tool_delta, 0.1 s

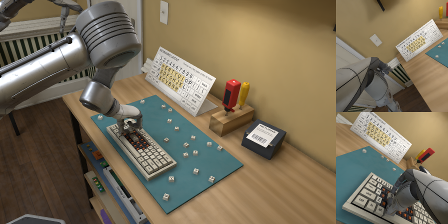R -113 631 748, 5 100 2, 85 -6 52, 4, tips 17 36 122, 19 65 124, 7 47 78, -11 44 70. L -398 381 1149, 0 100 0, -80 0 -60, 104, tips 9 10 133, 25 -112 135, 7 -113 135, -11 -113 131. Base. Camera 675, 3 58 81, 100 -5 0

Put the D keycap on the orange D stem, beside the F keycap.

R498499501501501498499t500501500i500499500m500500501r500500500 L499499501 B500500500
